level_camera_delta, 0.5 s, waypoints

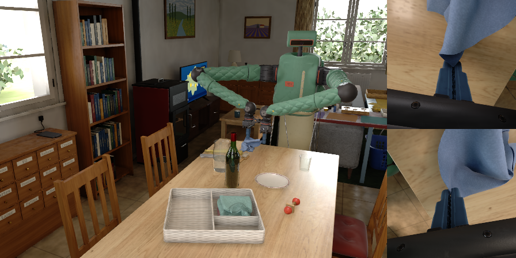R 391 739 2192, -1 100 -3, -55 -3 -84, 2. L 484 741 2084, -1 100 -2, 42 2 91, 2. Base. Camera 811, 0 30 95, 100 0 0

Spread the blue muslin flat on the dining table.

R497430478501494500498 L527431484501498499498 B500500500
